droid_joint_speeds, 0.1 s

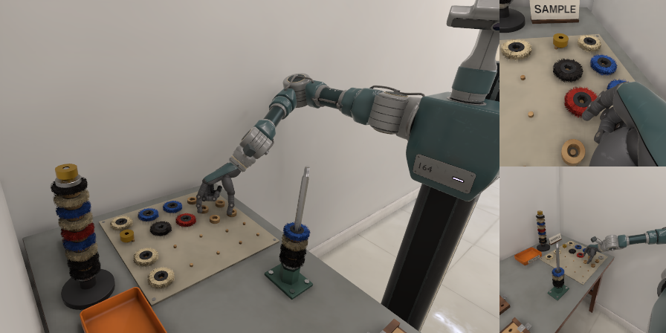R joints 95 92 -116 116 -138 41 -83, 487 -390 37, 26 33 -91, 77 -64 -1, 45, tips 15 5 125, 15 88 126, 6 43 74, -10 40 66, -21 39 59. Torso joints 590. Base. Camera 922 235 535, -60 -68 -43, -77 64 8

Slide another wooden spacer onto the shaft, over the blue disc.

[-0.14, -0.08, -0.10, -0.07, -0.29, -0.14, 0.29, 0.69, 0.000, 0.028, 0.000, 0.000, -0.031, 0.000, 0.000, 0.000, 0.000, 0.000, 0.000, 0.000, 0.000, 0.000, 0.000, 0.001, 0.000, 0.000, 0.00]
